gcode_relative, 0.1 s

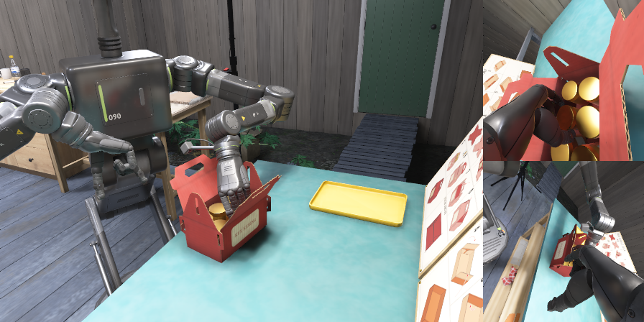R 407 -121 191, 25 5 -97, -20 98 0, 61, tips 15 -5 124, 15 99 126, 7 44 74, -10 41 66, -21 39 60. L 504 111 75, 11 16 -98, -84 54 0, 35, tips 14 -12 124, 15 -80 126, 6 -45 63, -10 -42 56, -22 -41 51. Base. Camera 1172 -270 554, -78 48 -40, 54 84 -5

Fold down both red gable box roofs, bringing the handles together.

T1 G91 G1 X-1.9 Y4.2 Z-2.0 A-0.4 B-0.7 C0.3 S61.5
T2 G91 G1 X0.0 Y0.1 Z16.5 A0.0 B0.1 C-0.5 S36.6
T2 M100 (index) 0.1 -1.2 0.0
T2 M100 (middle) 0.0 1.0 3.5
T2 M100 (ring) 0.5 0.1 3.0
T2 M100 (little) -0.6 0.1 2.2
